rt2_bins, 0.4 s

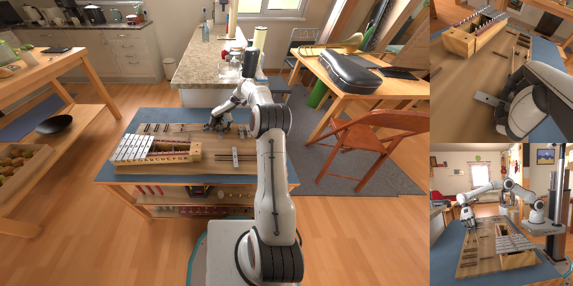R 661 124 740, -30 -2 -95, 5 100 -3, 5, tips 25 47 155, 25 84 157, 9 62 92, -14 58 82, -30 58 74. Base. Head 0 48. Camera 21 156 1349, 67 0 -74, 0 -100 0

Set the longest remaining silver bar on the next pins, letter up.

0 128 128 132 128 128 128 255 128 128 128 128 128 128 128 130 126 128 129 128 128 128 127 128 128 128 128 128
